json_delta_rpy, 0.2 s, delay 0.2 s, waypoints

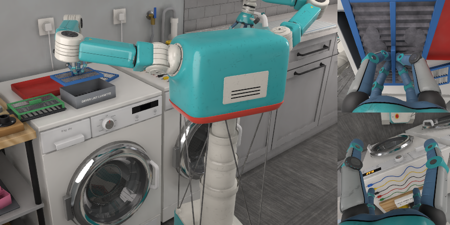R 323 -265 212, 1 20 -98, 73 67 15, 126, tips 0 -72 124, 72 0 123, 0 72 123, -72 0 123. L 418 507 115, 0 1 -100, 46 89 1, 8, tips 0 10 122, 12 0 122, 0 -11 123, -11 0 123. Base. Camera -1179 785 674, 82 -37 -43, -41 -91 1

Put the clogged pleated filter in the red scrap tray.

{"right": {"position": {"x": 0.1, "y": 0.3, "z": -0.5}, "rotation": {"roll": 0.4, "pitch": 0.1, "yaw": 0.0}, "thumb": {"thumb_x": 0.0, "thumb_y": 0.5, "thumb_z": 0.7}, "middle": {"middle_x": 0.0, "middle_y": -0.1, "middle_z": 0.0}, "ring": {"ring_x": 0.1, "ring_y": 0.0, "ring_z": 0.7}}, "left": {"position": {"x": 71.0, "y": 62.0, "z": -12.5}, "rotation": {"roll": 0.6, "pitch": -0.4, "yaw": 1.0}, "grip": 0.00, "thumb": {"thumb_x": 0.0, "thumb_y": -15.4, "thumb_z": -9.8}, "index": {"index_x": -21.9, "index_y": 0.0, "index_z": -14.0}, "middle": {"middle_x": 0.0, "middle_y": 24.5, "middle_z": -16.7}, "ring": {"ring_x": 23.8, "ring_y": 0.0, "ring_z": -16.2}}, "base": {"forward": 0.0, "left": 0.1, "turn_left": -0.1}}
